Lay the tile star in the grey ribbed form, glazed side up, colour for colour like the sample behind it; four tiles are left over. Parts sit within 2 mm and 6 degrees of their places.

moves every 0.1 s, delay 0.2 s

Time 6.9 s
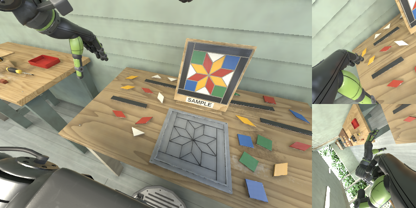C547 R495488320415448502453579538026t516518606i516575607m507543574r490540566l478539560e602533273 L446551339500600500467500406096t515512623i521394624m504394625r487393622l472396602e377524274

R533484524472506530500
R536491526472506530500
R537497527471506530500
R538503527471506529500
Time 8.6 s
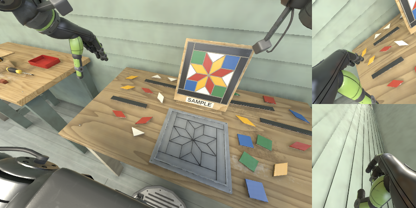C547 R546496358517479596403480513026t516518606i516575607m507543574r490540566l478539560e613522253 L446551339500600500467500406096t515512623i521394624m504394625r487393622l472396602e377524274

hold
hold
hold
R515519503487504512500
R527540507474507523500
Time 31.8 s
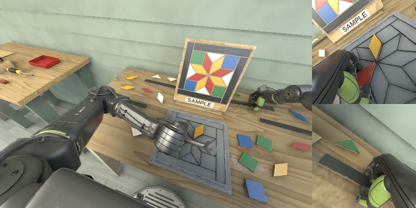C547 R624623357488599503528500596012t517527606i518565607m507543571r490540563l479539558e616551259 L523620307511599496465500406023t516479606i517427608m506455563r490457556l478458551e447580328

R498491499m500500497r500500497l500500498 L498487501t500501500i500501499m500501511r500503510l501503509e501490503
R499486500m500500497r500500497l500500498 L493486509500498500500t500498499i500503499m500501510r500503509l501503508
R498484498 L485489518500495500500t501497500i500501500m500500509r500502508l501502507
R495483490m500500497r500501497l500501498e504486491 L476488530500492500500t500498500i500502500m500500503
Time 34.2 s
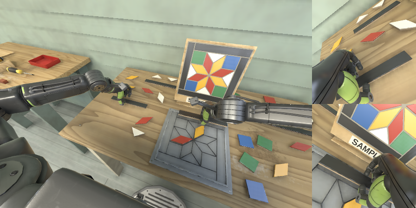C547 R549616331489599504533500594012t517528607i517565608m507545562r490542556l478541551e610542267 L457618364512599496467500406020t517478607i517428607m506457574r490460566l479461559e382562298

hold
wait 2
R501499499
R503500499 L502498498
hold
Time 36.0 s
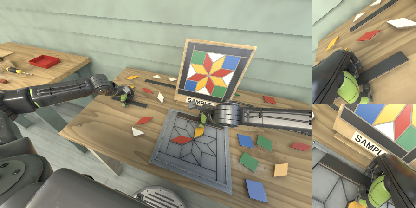C547 R549620331488599504533500594012t517528606i517565608m507545562r490542556l478541551e609545269 L460623364512599496468500405020t517478607i517428607m506457574r490460566l479461559e384564300

L500502499
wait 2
Rt500502499i501496498 L500499499
R500500498t500501500i500499500 L500496499t501495500i501506500
Rt500498500i500502500 L500496499i500505500
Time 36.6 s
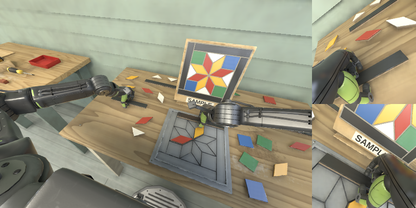C547 R549620331488599504533500594012t517528606i517565608m507545562r490542556l478541551e609545269 L460623365512599496468500405020t517478606i517428607m506457574r490460566l479461559e384564301

Rt500497500i500503500 L500496499i500505500
L500497499t499502500i500505500
hold
Rt500498500 Lt499501499i500501499r500500499
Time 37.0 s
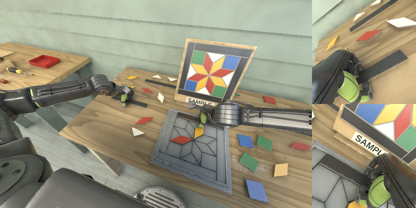C547 R549620331488599504533500594015t517527606i517568608m507545562r490542556l478541551e609545269 L460622364512599496468500405013t517474606i517433608m506457574r490460566l479461559e384564300

Lt500496499i500502498m500500498r500500497l500500498
Rt499498501 Lt501494499i501503498m500500497l501500497
Rt499498501 Lt501493498i501505498m500500497r500500497
Li501506498m500500497r500500497l501499497
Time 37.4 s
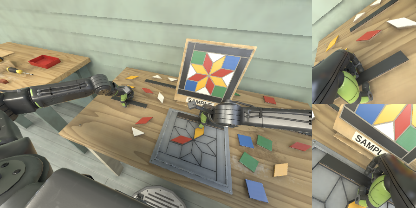C547 R549620331488599504533500594016t518525606i517568608m507545562r490542556l478541551e609545269 L460622364512599496468500405013t517474606i518436607m506457573r490460564l478461558e384564300

Lm500500497r500500497
R501500500 L501496499t500495498i501507498m500500497r500500497l500500498
R502500502t499498501 L501492499m500500497r500500497l500500498
R502500502 L501487499m500500497l500500498
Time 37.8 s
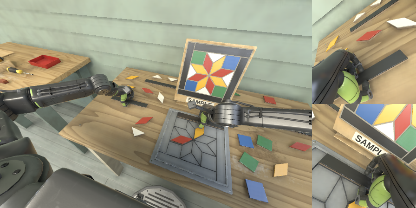C547 R549620331488599504533500594017t517525606i517568608m507545562r490542556l478541551e609545269 L460622364512599496468500405012t517473606i518435607m506457569r490460561l479460555e384564300

R502499502 L501484498500501500500
R501498500t499501500 L505485493500507500500m500500497r500499498l500499498
R500496498 L510487487500514500500
R500492497 L516485480500522500500
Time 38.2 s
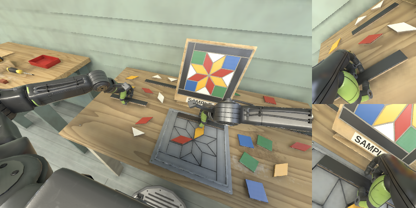C547 R549620332488599503533501594019t517523607i517568608m507545562r490542556l478541551e609545269 L460617364512599496467500406011t517473607i518435608m506457566r490460559l479460553e384563300

R502488498t500499500i499503500m500499503r500499502l500499501e501491497 L521484473500529500500m500499499r500499499l500499499
R512489498m500499506r501497503l501497503e506491491 L524489469500533500500
R524491496m500500507r500499506l501498505e512495483 L525495468500535500500
R537490495500501500500t501499499m500500506e520495472 L527498467500537500500m500499499r499498499
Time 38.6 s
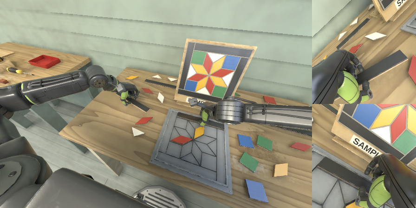C547 R550617332488599504533500594019t516523607i517570608m507544564r490541557l478541551e610543268 L467612354509599492435500424012t517473607i518435608m506456563r490459557l478459551e383561299

R547489494m500500506r500500503e523497465 L527499467500537500500
R555492494r500500502l500500502e524499459 L526499467500537500500
R560496494501501500500r500500502e522502457 L526499466500536500500
R561499493r500500502l500500502e518504459 L526499467500536500500
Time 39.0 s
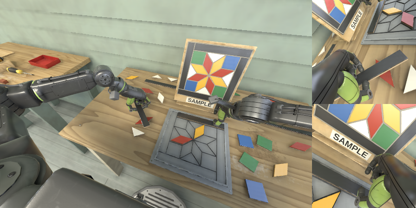C547 R567613330488599504534500594021t517522606i517571608m507544572r490540562l479539556e617541256 L478612340504599489405500469012t517472607i518435608m506455562r490457556l478458551e387563304

R561499493r500500502e515505461 L526498467500537500500
R561500493500501500500r500500502l500500502e511506466 L525498467500536500500
R561499493e508505470 L525498467500536500500e537505525
R561499493500501499500r500500501e506505475 L525499467500536500500e541505525
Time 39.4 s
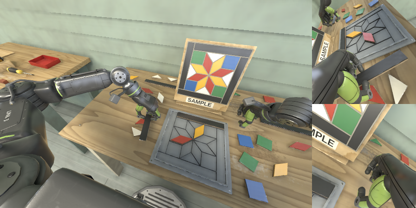C547 R593613328488599504535500594021t517522606i517571608m507544574r490540565l478539558e625543238 L489611326497599489403500523012t517472607i518435608m506455562r490457556l478458551e397566314

R561499493m500499501e504506480 L525499467500536500500e546505523
R560500493e503506485 L524499467499536500500e550506521
R558502494500501499500e502506491 L524498467500536500500e554505518
R551508494e501507497 L525499467500536500500e558505514
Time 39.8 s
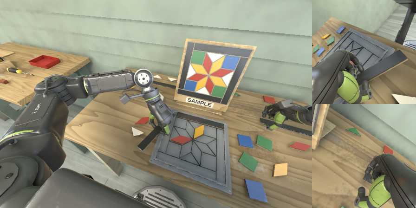C547 R620613325488599504536500593020t517522606i517571608m507544574r490540566l478539559e628545227 L500612312491599492429500571012t517472607i518435608m506455562r490457556l478458551e414569324

R542511495e501507501 L525499466500536500500e561502510
R532509496e500506503 L524500467500536500500e562501505
R522505497 L523500467500535500500e561501500
R513501498501501499500 L520503470500531500500e556502495
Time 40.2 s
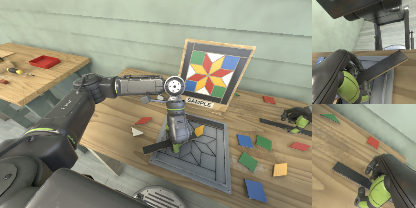C547 R641617323488599504537501593020t517522606i517571608m507543575r490540566l478539559e628548225 L511612298488599497478500597012t517472607i518435608m506455562r490457556l478458551e439570330

R506499499 L516507475500526500500
R501499499 L512507481500520500500
R499499500 L508504487500514500500
L505501492500509500500
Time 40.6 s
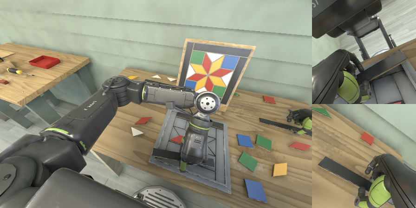C547 R647618323489599505537500593020t517522606i517571608m507543575r490540566l478539559e628550225 L520614286488599503522500598012t517472607i518435608m506455562r490457556l478458551e463571329

L502500495500505499500
hold
L499498499500500500500
hold
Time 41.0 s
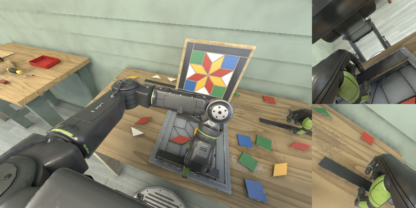C547 R647618323489599505537500593020t517522606i517571608m507543575r490540566l478539559e628550226 L522615283489599504534500594012t517472607i518435608m506455562r490457556l478458551e471572327

hold
hold
hold
R498498499 L498499500
R496497499 L497500500
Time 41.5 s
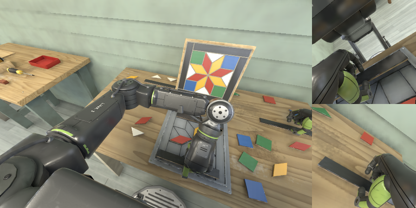C547 R647618323489599505537500593020t517522606i517571608m507543575r490540566l478539559e628550226 L522615283489599504534500594012t517472607i518435608m506455562r490457556l478458551e471572327

Lt498496497i501508496
hold
R499499500
hold
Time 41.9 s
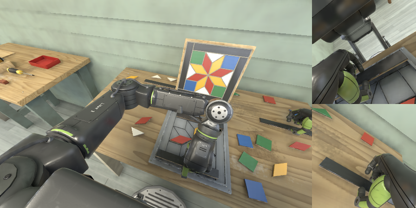C547 R646618323489599505538500593020t517522606i517571608m507543575r490540566l478539559e628549225 L522615283489599504534500594012t517472607i517435608m506455562r490457556l478458551e470572327

R498500500 L499500500
R498504499 L498504501
R499507500 L498507501
R499509500 L499507500
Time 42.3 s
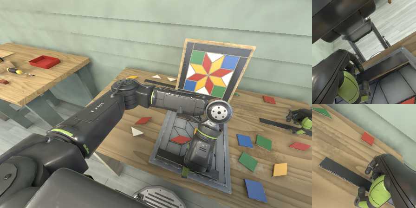C547 R646618323489599505538500593020t517522606i517571608m507543575r490540566l478539559e628550226 L522616283489599504534500594012t516472607i517435608m506455562r490457556l478458551e470572327

R499509500 L499506500
R499508499 L499504500
R499505499 L499502499
R498502499 L499501499
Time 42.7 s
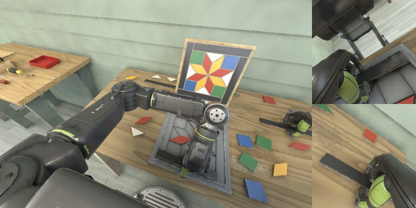C547 R646623323489599505537500593020t517522606i517571608m507543575r490540566l478539559e628551227 L522619284489599504534500594012t516472607i517435608m506455562r490457556l478458551e470574326

hold
Rt500500501
Ri500501500
hold
L499498499
Rt500500501 L499497499
L499497500500499500500
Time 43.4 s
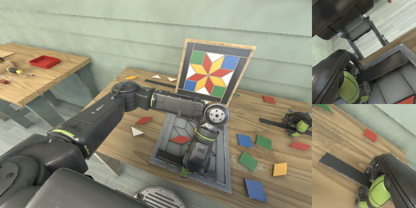C547 R647623323489599505537499593020t517522606i517572608m507543575r490540566l478539559e628551227 L522619284489599504534500594012t516472607i517435608m506455562r490457556l478458551e470575327

hold
Rt500500502 L498501500500499500500
L499503500
Ri500499500
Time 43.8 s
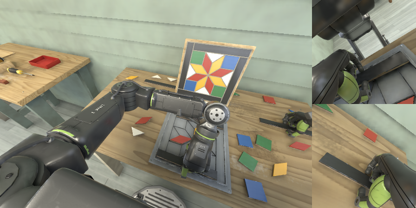C547 R647623323489599505537500593020t517522606i517572608m507543575r490540566l478539559e628551227 L522619284488599504533500594012t516472607i517435608m506455562r490457556l478458551e470574327

L499500499
Lt500496498
hold
R499501498 Lt500498499i501505498
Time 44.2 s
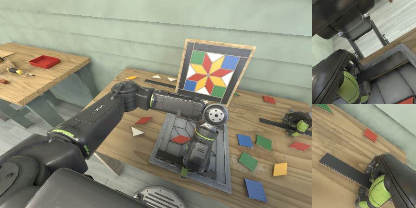C547 R647623324489599505537499593020t516522607i517571608m507543575r490540566l478539559e628551228 L522620284488599504532500595012t516472606i517435608m506455562r490457556l478458551e470575327

R499498498 Lt500499500i500501500
R499496498t501504500i501495500 Lt500502500i500498500
R499496498500500500500t501504499 Lt500503501i500497500
Rt501504499i501495500 Lt500503500
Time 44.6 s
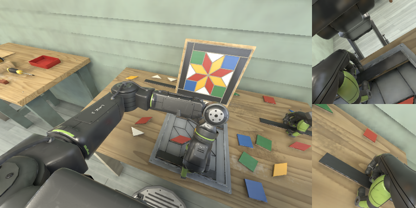C547 R647623323489599505537500593019t517523608i517571608m507543575r490540566l478539559e628551227 L522620284488599504532500595012t516472606i517434608m506455562r490457556l478458551e470575326

Rt500503499 Lt500501500m500500501
Ri500501500 Lm500501505r500502504l500501504
Rt500498499i500499499 Lm500502507r500501504l500501503
Rt500500499i500496498m500500498r500500499l501500499 Lt501500500m500502508r500502507l501502506
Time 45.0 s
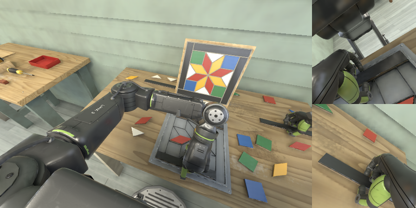C547 R646623323489599505537500593013t517527607i518566608m507543575r490540566l478539559e628551226 L522620284488599504532500595016t516475607i517432608m506455563r490457556l478458551e469575326

Rt500503499i501493498m500500497r500500497l501501497 Lm500500506l501501503
Rt500504499i501494498m500500497 Lm500500505r500500504l500500503
Rt500506498i501494498m500500497r500500497 Lr500500502l500500502
R499497499m500500497r500500497l501500498 L499499499r500500502
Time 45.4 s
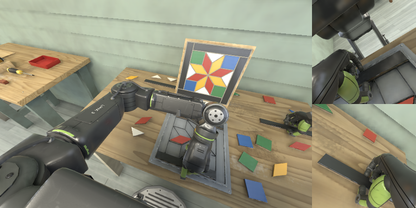C547 R646622323489599505537500593012t517527606i518564607m507543572r490540564l479539557e628551226 L522620284488599504532500595015t517475607i517432608m506457572r490460563l478460557e469575326

R499494500i501493498m500500497l500500498 L498499497
R499490500m500500497r500500497l500500498 L497498495r500500502l501500501
R498486499m500500497r500500497l500500498 L497498496
R494484498500498500500 L498498497
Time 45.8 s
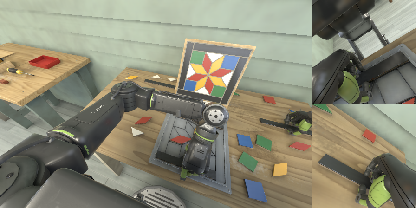C547 R647621323489599505537500593012t517528606i518565608m507543569r490540561l479540555e628551226 L521620283488599504532500595015t517475607i517432608m506457574r490459565l478461558e469575326

R484485495500492500500m500500497r500501497l500501498 L499498499
R471486491500486500500 L499495500
R459485486500480500500 L499490500
R449485484500474500500m500501498r499501499l500501499e501499483 L497488504500497500500t499503500i499497500e498491503
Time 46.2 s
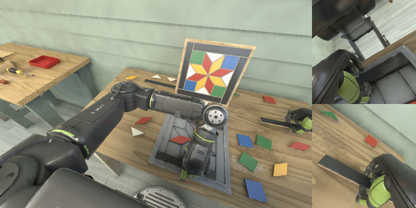C547 R642616321488599504530500595012t517528607i518565608m507543565r490541558l479540553e628550224 L521619282488599504532500595016t517475607i517432608m506457574r490459566l479460559e469575326

R442490482500469500500e500499486 L492490513500491500500
R437496480500467500500e500501491 L485491525500484499500t500502500
R435498480500467500500i501492496m500501499r500502499 L478492537500477499500
R434498480500466500500 L474493546500471500500
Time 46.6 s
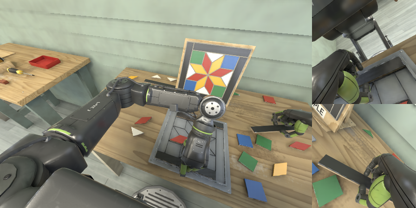C547 R620611314488599499489500599012t517528607i518565608m507544563r490542556l478542551e628550217 L519614287488599503523500597019t516478607i517429608m506457574r490459566l479460559e466572328

R435499479499466500500 L472495551500467500500
R435499479499466501500 L471498553500465500500e442493498
R434500479500466501500 L471500554500464500500
R438503480500468501500 L474499553500465500500
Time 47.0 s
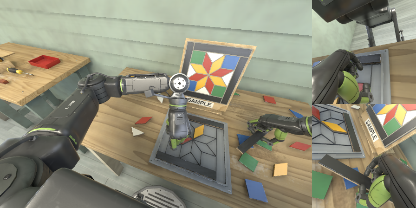C547 R593611305491599493442500582012t517528607i517565608m507545562r490543556l478542551e629550216 L508612307488599497478500598019t517477607i517429608m506457574r490459566l479460559e443571331

R447508483500472500500e497499529 L481499551500465500500
R457509486500478500500e496498528 L489500549501465500500
R467507489499484501500e496498523 L496499546501465500500
R477504491499488501500 L501499545501465500500
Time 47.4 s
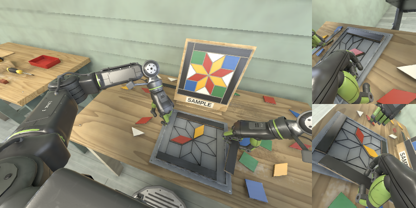C547 R569614297495599490412500548012t517528607i517565608m507545562r490543556l478542551e629550226 L499613330491599491431501572019t517477607i517429608m506457574r490459566l479460559e423569327

R486501494500493500500 L503499544501465500500
R493499497501497500500 L503498544501465500500
L502499544501464500500e497493500
R499499499 L503499544501464500500
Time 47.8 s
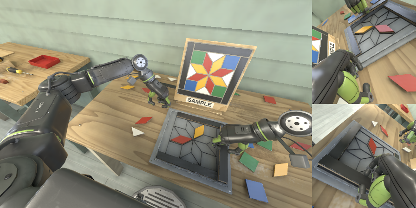C547 R560615293496599489406500534012t517528607i517565608m507545562r490543556l478542551e627549233 L499612350497599488404500526019t517477607i517429608m506457574r490459566l479460559e417568325

L503499544501465500500
L504499543501465500500
L504499544501465500500
L504499544501465500500
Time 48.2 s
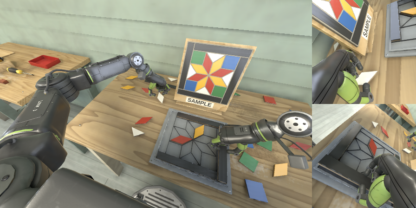C547 R559616293496599489406500534012t517528607i517565608m507545562r490543556l478542551e627549234 L500612370503599487404500473019t517477607i517429608m506457574r490459566l479460559e417566326

L503499543501464500500e518490508
R500499499500499500500 L503502541501466501500
L504507536502470501500
L504510529502476500500
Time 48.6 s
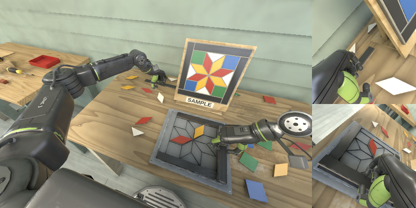C547 R559616293496599489406500534012t517528607i517565608m507545562r490543556l478542551e627549233 L501613390509599491431500427019t517477607i517429608m506457574r490459566l479460559e422563328

L503508521501482500500
L502506514501487501500
R499498499 L501503508501492501500
L501500504500496500500
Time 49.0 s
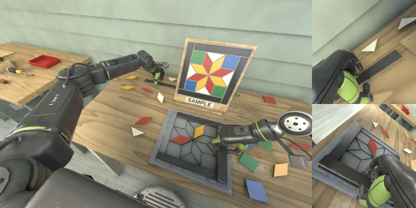C547 R559616293496599489406500533012t517528607i517565608m507545562r490543556l478542551e627549234 L502617402512599494459500409019t517477607i517429608m506457574r490459566l479460559e431562330

hold
hold
L499499499501500500500
hold
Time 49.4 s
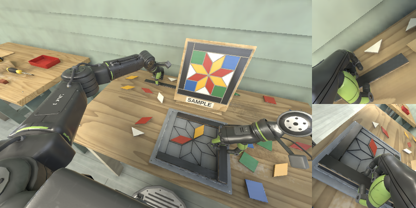C547 R559615293496599489406500533012t517528607i517565608m507545562r490543556l478542551e627549234 L503617404512599495464500407019t517477607i517429608m506457574r490459566l479460559e434563331

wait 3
R500499500 L500499498
hold
hold
R499502499 L500502498500499500500
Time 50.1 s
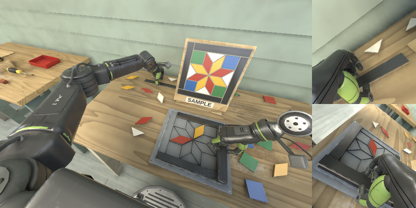C547 R560616293496599489406500533012t517528607i517565608m507545562r490543556l478542551e627550234 L503617404512599496464500407019t517477607i517429608m506457574r490459566l479460559e434563331

R499505499 L501505498
R500507500 L501509498500499500500
R499507500 L500511499
R498504500 L499510499
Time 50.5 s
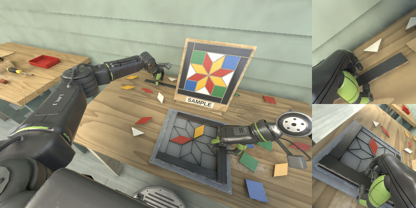C547 R559617293496599489406500533012t517528607i517565608m507545562r490543556l478542551e627550234 L503619404512599496465500406019t517477607i517429608m506457574r490459566l479460559e434563331

R497500500 L499506499
R497500500 L499502499
R497502500
hold
